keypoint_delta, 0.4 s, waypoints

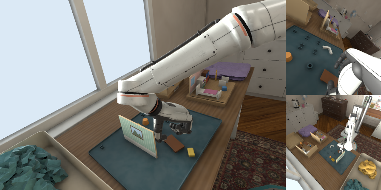R 56 441 448, 1 100 -1, 87 -1 49, 30, tips 23 31 157, 23 102 158, 9 62 105, -14 57 94, -31 56 84. Base. Camera 486, -7 47 88, 99 14 0

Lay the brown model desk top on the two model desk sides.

R501545500503499502495499497t500500500i500500500m500500499r500500499l501500499
